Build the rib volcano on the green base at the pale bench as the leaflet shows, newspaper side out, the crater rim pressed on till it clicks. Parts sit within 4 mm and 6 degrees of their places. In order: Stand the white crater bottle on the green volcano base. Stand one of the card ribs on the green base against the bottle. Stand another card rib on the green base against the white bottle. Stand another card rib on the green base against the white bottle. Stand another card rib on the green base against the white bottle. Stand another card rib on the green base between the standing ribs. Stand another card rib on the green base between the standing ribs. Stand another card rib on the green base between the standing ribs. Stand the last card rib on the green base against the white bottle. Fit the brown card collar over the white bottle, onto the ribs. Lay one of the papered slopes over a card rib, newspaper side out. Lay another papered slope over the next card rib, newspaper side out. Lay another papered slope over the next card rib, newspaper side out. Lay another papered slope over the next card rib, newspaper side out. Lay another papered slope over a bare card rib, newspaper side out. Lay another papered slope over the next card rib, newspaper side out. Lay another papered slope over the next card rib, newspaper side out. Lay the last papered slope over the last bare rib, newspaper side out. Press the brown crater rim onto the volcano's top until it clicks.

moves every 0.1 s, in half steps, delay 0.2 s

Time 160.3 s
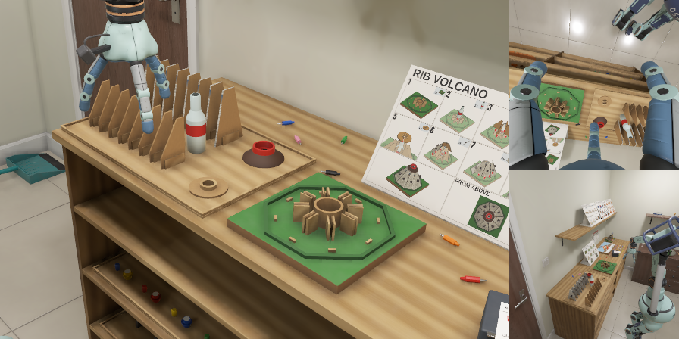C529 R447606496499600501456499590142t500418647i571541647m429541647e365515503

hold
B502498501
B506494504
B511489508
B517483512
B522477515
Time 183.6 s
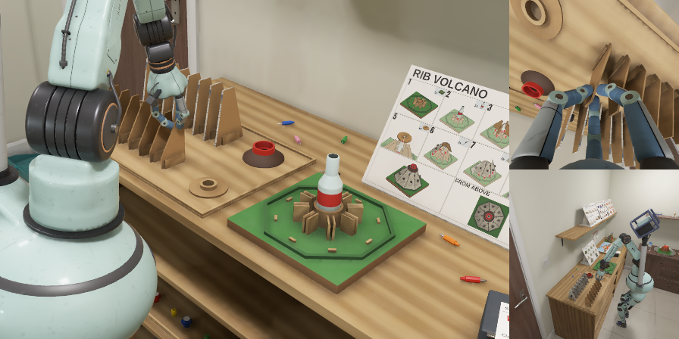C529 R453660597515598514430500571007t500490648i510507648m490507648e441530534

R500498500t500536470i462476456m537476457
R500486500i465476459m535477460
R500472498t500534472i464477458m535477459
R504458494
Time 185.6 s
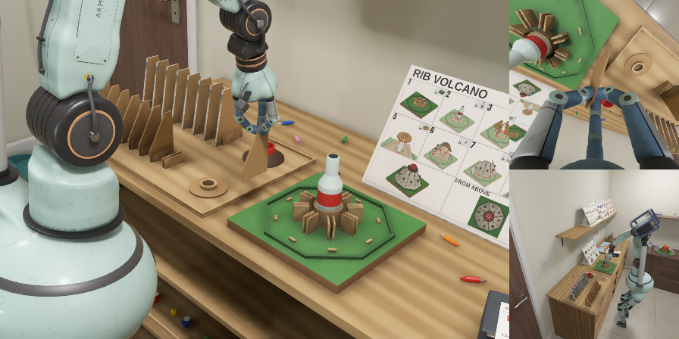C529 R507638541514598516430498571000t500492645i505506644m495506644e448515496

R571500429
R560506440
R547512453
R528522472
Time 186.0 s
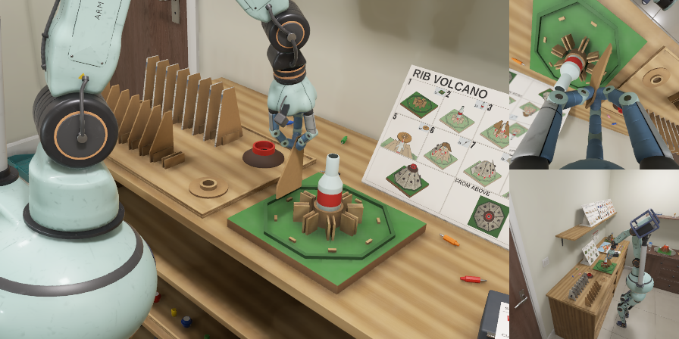C529 R523637524514598516430498571000t500492645i505506644m495506644e455517495

R511528489
R502520496
R500508500
hold
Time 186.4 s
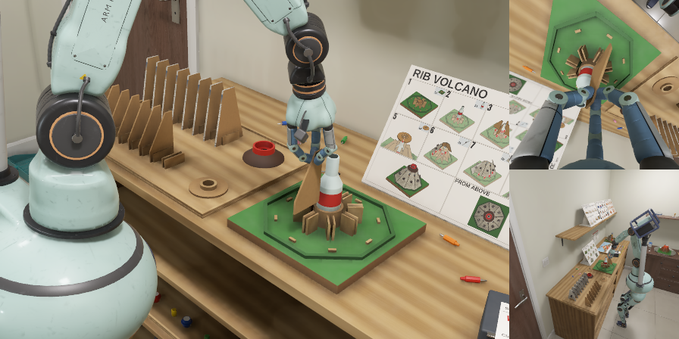C529 R528642519514598516430499571000t500492645i505506644m495506644e460519495

R500500500498500500500
hold
hold
R500508498502500500500
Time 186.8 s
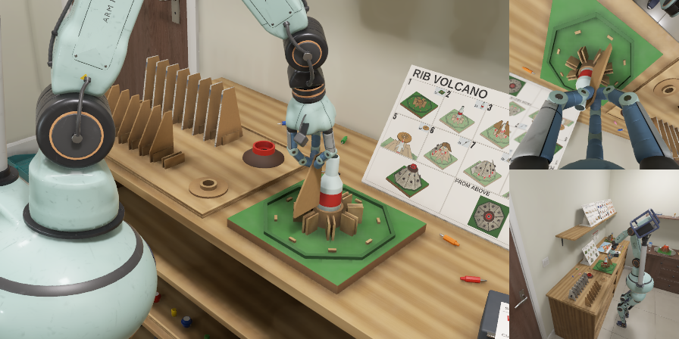C529 R528643519514598515430499571000t500492645i505506644m495506644e460519495

R500518496504500500500
R498520496504500498500
R498520498
R500522500502500498500
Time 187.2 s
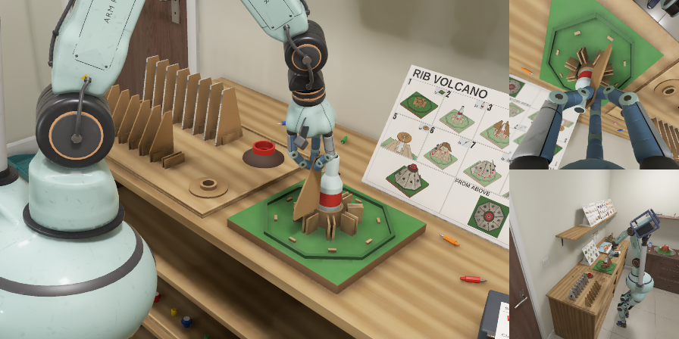C529 R528645518514598516430498571000t500492645i505506644m495506644e462520495

R502526502
R502526502
R502524502
R502522500
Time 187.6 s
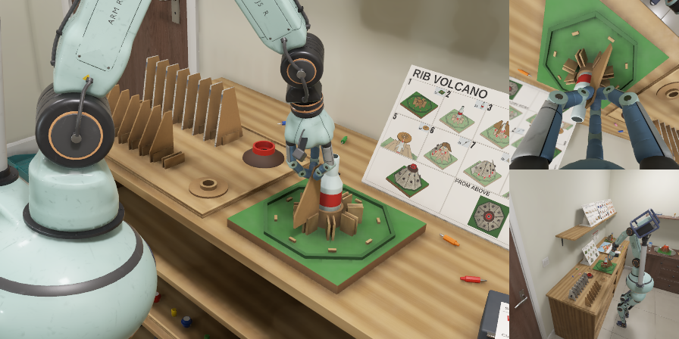C529 R528650518515597518430498571000t500492645i505506644m495506644e465521496

R500522500
R502520502498500502500
R504514502
R502508502498500502500
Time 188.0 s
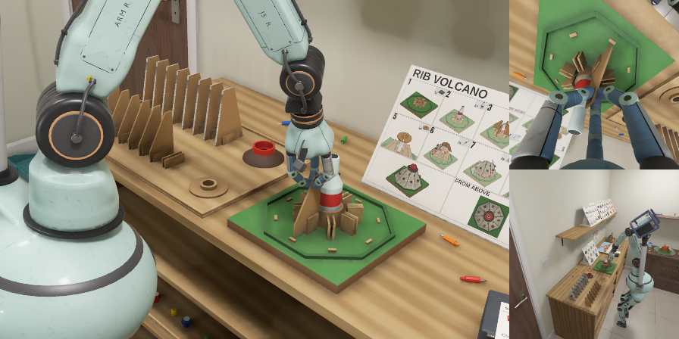C529 R528655519515597517430498571000t500492645i505506644m495506644e470524498

hold
hold
hold
R498500498t500519489i479486483m521486483
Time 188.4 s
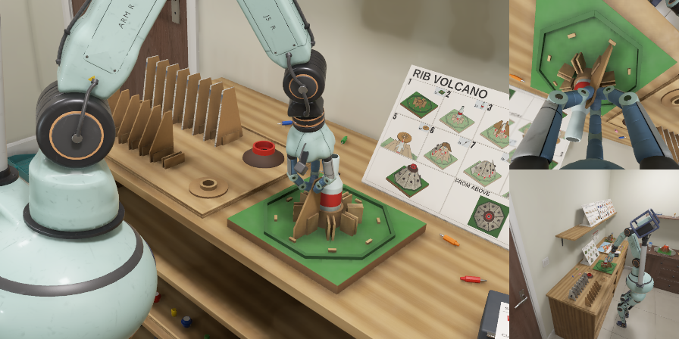C529 R529657519514598516430498571000t500492645i505506644m495506644e471524498

R498498498t500500501i499500500m501500500
Rt500498500i502501500m498501500
R498496498t500497499i503502500m497502500
R494480494t500490499i509504500m492504500
R490460493t500488500i510503501m491503501
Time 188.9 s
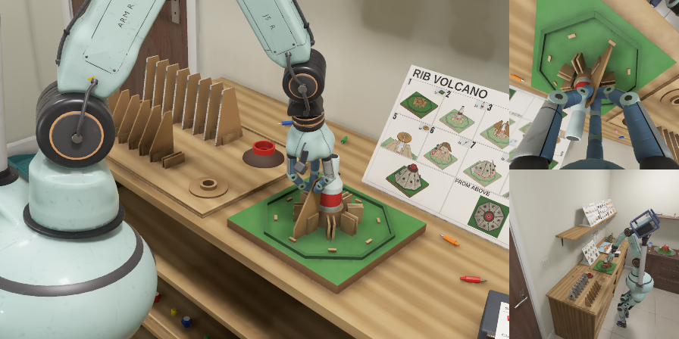C529 R529656519514598516430498571004t500489646i507507645m493507645e470524498

R482444505t500491500m492502501
R470438522t500497501i505501501m495501501
R450448549i503501501m497501501
R433460571
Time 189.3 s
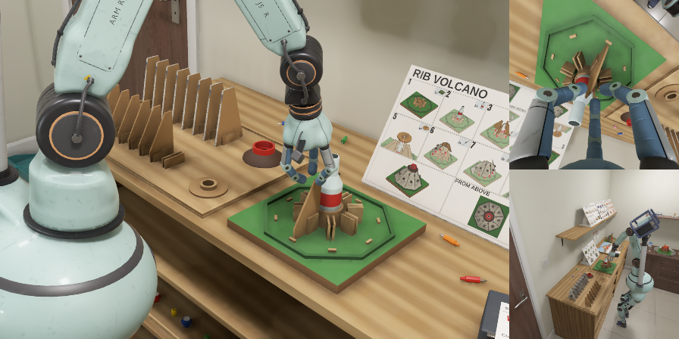C529 R526647519514598516430498571024t500478646i516510646m484510646e460519495

R420476585
R413486592m499500500
R411494594
R411498594
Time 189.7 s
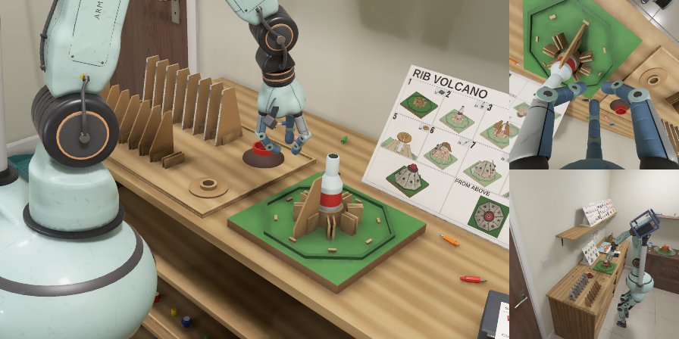C529 R510639535515598515430499571026t500478647i518511647m482511646e447515496

R411502596
R411506596
R409510596
R411510594
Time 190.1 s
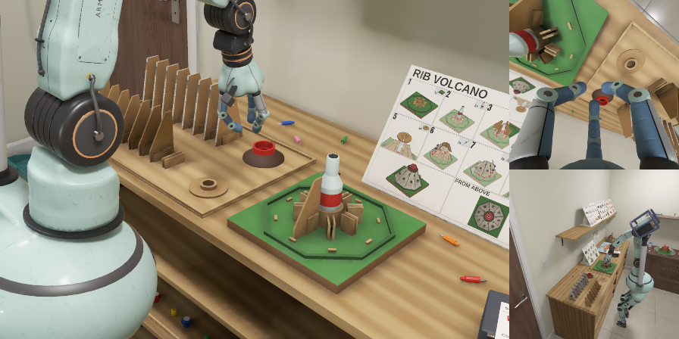C529 R491639556515598515430500571027t500478647i518511647m482511646e444515499

R411510594
R409512594500500500500
R409516594
R411516594
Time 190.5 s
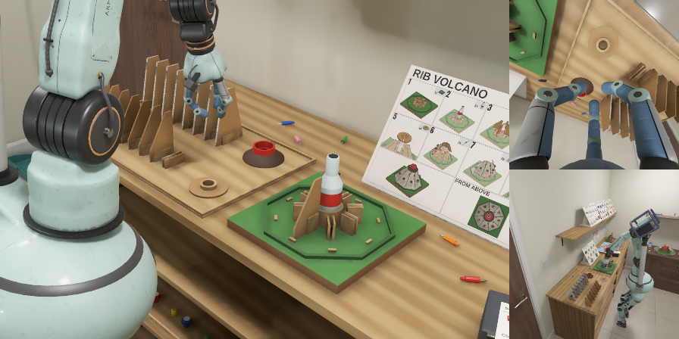C529 R472640576515598515430500571027t500478647i518511647m482511646e443518510

R416518588
R422520579
R435524568
R450526553
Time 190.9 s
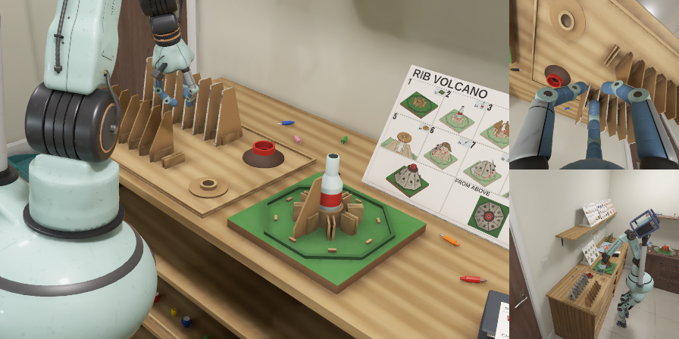C529 R454644595516598514430501571027t500478647i518511647m482511646e439524525

R472532530
R489536509
R500524500
hold
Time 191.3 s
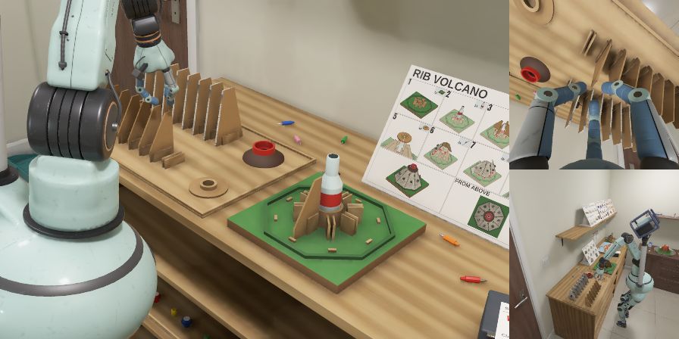C529 R445650605516598514430501571027t500478647i518511647m482511646e437529534

R500500500
hold
hold
hold
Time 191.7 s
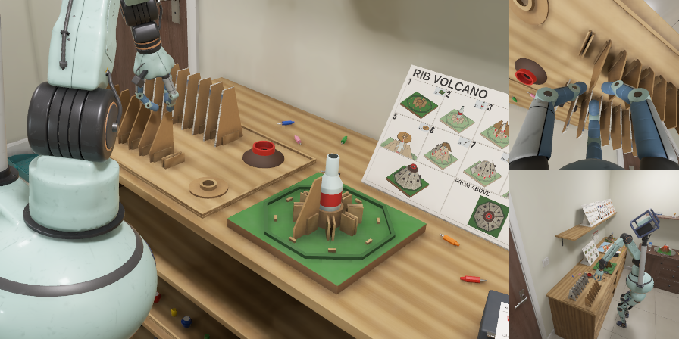C529 R445652605515598515430500571027t500478647i518511647m482511646e437529534

R502516500t500505500i496497500m504498500
R502530502500500502500
R500532504t500505500i495497500m504498500
R500528502t500505500i495497500m504497500
R500522500t500505500i495497500m504497500
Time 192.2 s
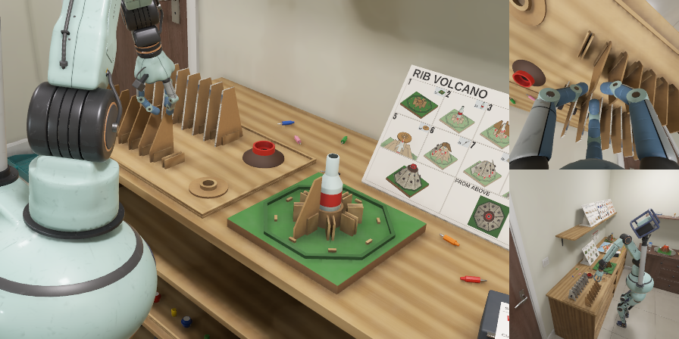C529 R445656605514598514430500571019t500483647i515509647m484509647e437531537

R500514500t500505500i495497500m504497500
R500508500t500505500i495497500m504498500
Rt500501500i499499500m505498500
Rt500500499m505497499
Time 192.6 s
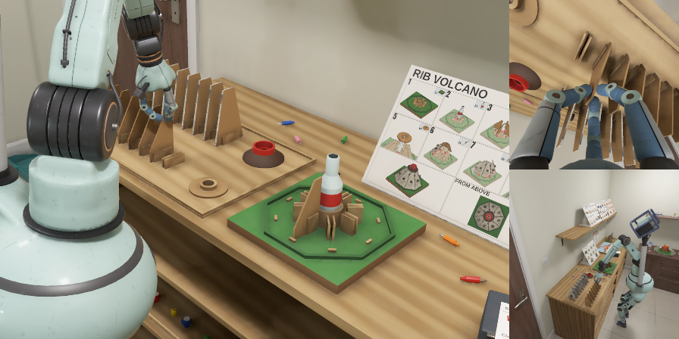C529 R445660605514598514430500571008t500488647i510506647m489506647e438533539

R500498500m505496499
R500486500m505496499
R500468498t500516492i481489487m516490488
R509454491500506500500t500530481i466480470m530482471
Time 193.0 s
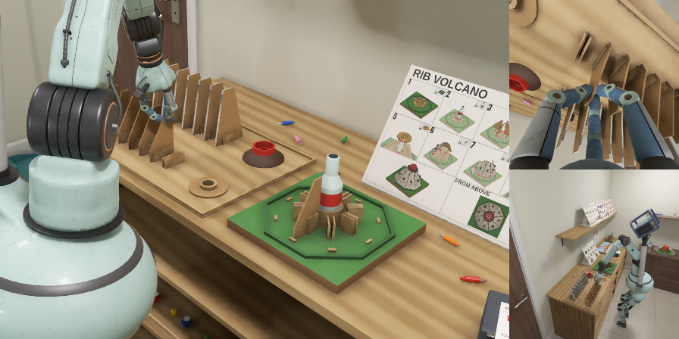C529 R445660605514598514430500571005t500487647i509506647m493505647e438533538

R521448481500512502500t500537471i460477454m537477455
R549454463498524504500m537477455
R574464445498538504500t500534472
R591472432498548506500i462477456
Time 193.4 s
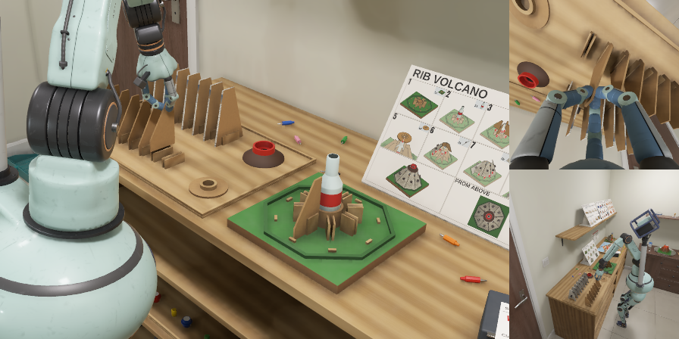C529 R448650602514598514435499576000t500491646i505504645m496504645e439527530

R598476423496552506500
R602478421496554504500
R602482421496554502500
R604484421496554500500
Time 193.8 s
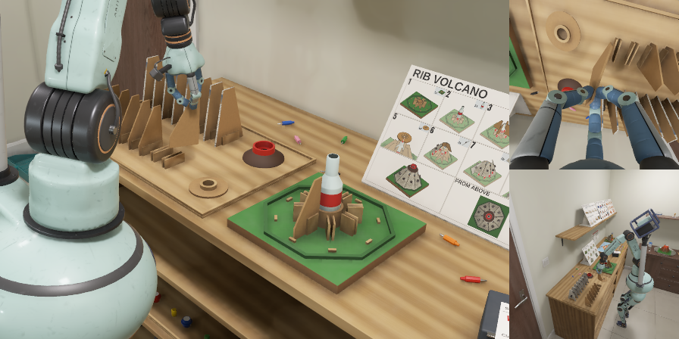C529 R468644586514599507466498594000t500491645i505504645m496504645e446522519

R604484421496554500500
R604486421496554498500
R604486421496554498500
R606488419496556496500
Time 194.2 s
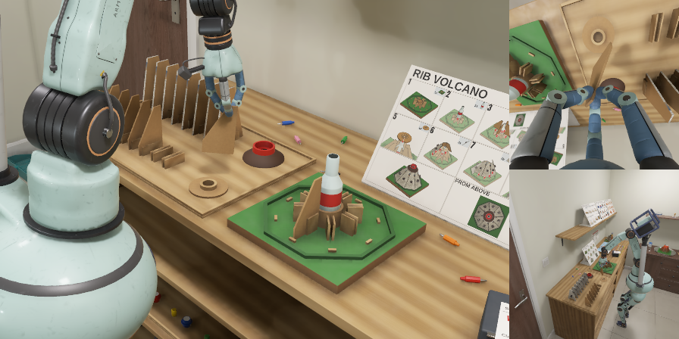C529 R491640569513599499507500600000t500491645i505504645m496504645e451520512

R604490421494554494500
R600494425494552494500
R591498430496548494500
R578504441496542494500
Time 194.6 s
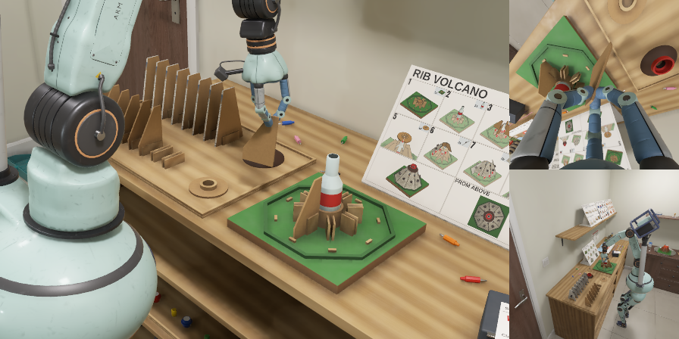C529 R510638553513599492542502591000t500491645i505504645m496504645e456521509

R564510452496534494500
R538522473498520496500
R517530489498508496500
R504520498
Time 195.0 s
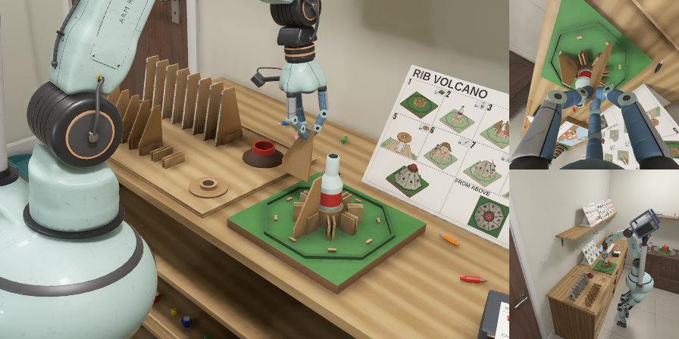C529 R528639539513598485570501571000t500491645i505504645m496504645e465524509

R500506500
hold
hold
hold
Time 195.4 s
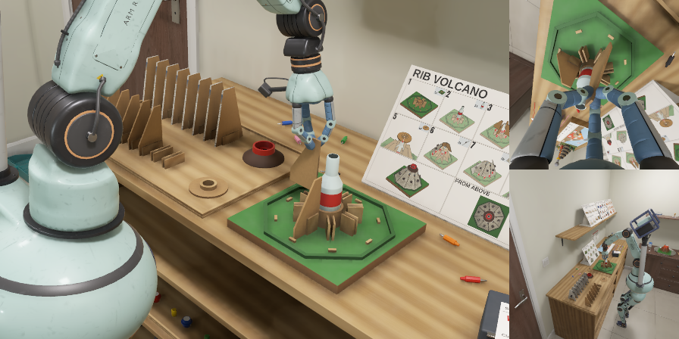C529 R529642538514598484571501570000t500491645i505504645m496504645e466525510

R500510502500498498500
R498520502500498494500
R498522502
R498520502500500498500
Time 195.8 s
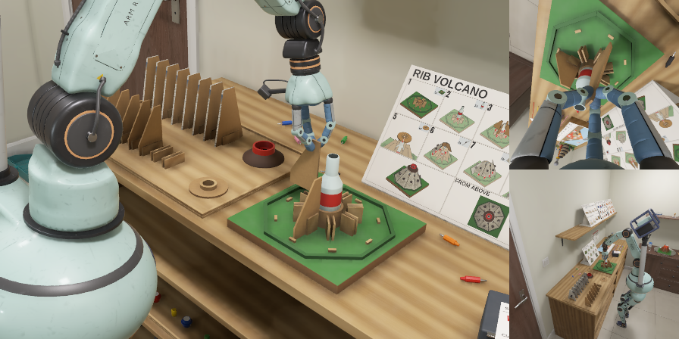C529 R529645538516597485570499571000t500491645i505504645m496504645e466525510

R500524500
R502524498
R502524498
R502526498
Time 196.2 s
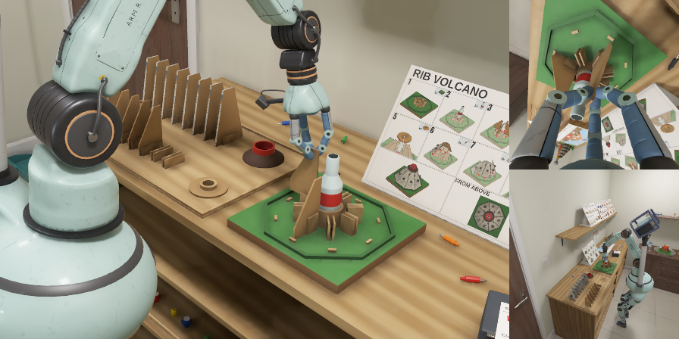C529 R529650538517597485571499571000t500491645i505504645m496504645e468527512

R502524498t500533473
R500522500
R500518498
R502514498502500502500
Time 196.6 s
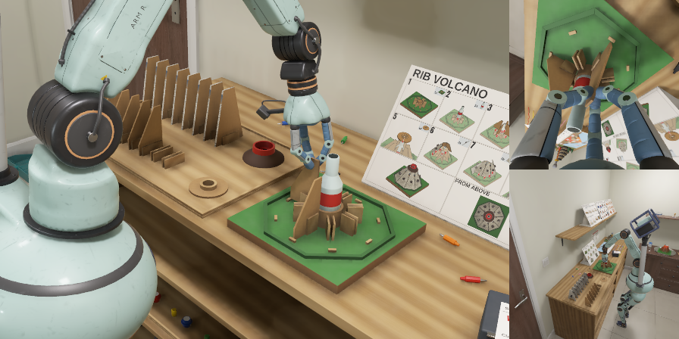C529 R530655538517597485571499571000t500491645i505504645m496504645e471529514

R502508498
hold
hold
R500502500t500526481i469481469m531481469
